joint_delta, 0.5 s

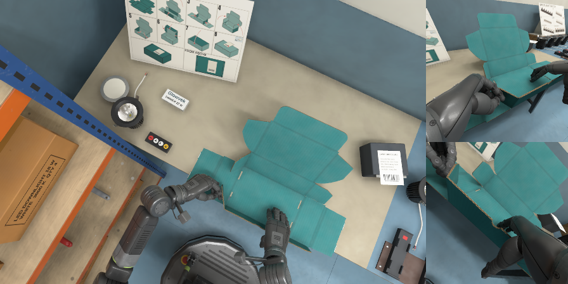R joints 17 10 -49 110 -7 -81 40, 396 4 773, 5 1 -100, 98 21 5, 96, tips 15 -12 123, 21 104 125, 4 108 125, -13 107 121, -28 104 103. L joints -3 22 7 110 61 -66 2, 406 201 812, -1 -62 -78, -99 14 -9, 0, tips 15 -54 119, 26 -50 124, 4 -51 126, -13 -51 122, -27 -53 109. Torso joints 300. Base. Camera 367 205 1762, 20 10 -97, 48 -88 1

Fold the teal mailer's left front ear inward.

R504497505482525492491499t500500501i500502500m501499501r500499500l500500500 L626480384477386358711501t495511504i501498501m500499500r500500500l500500500 B500500500
